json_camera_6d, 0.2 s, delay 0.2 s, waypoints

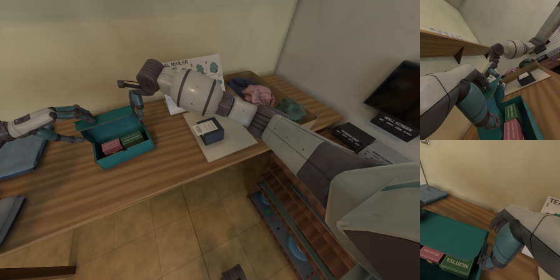R -352 -140 679, -31 72 61, -53 -67 52, 80, tips 21 7 153, 30 108 154, 6 108 154. L -498 -42 551, 48 18 86, -58 80 15, 76, tips 21 -10 154, 29 -106 155, 6 -107 154. Base. Camera 591, 0 -65 -76
{"right": {"position": [-0.352, -0.140, 0.679], "rotation": [-0.785, 0.166, -0.596, -0.534, -0.669, 0.517], "gripper": 0.080, "thumb": [0.021, 0.007, 0.153], "index": [0.030, 0.108, 0.154], "middle": [0.006, 0.108, 0.154]}, "left": {"position": [-0.498, -0.042, 0.551], "rotation": [0.661, 0.565, -0.493, -0.576, 0.804, 0.149], "gripper": 0.076, "thumb": [0.021, -0.010, 0.154], "index": [0.029, -0.106, 0.155], "middle": [0.006, -0.107, 0.154]}, "base": [0.000, 0.000, 0.000]}

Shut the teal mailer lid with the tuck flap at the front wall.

{"right": {"position": [-0.346, -0.113, 0.684], "rotation": [-0.785, 0.166, -0.597, -0.534, -0.669, 0.517], "gripper": 0.080, "thumb": [0.021, 0.007, 0.153], "index": [0.030, 0.108, 0.154], "middle": [0.006, 0.107, 0.154]}, "left": {"position": [-0.484, -0.014, 0.556], "rotation": [0.514, 0.642, -0.569, -0.660, 0.720, 0.217], "gripper": 0.076, "thumb": [0.021, -0.009, 0.154], "index": [0.030, -0.106, 0.154], "middle": [0.006, -0.106, 0.155]}, "base": [0.001, 0.000, 0.000]}
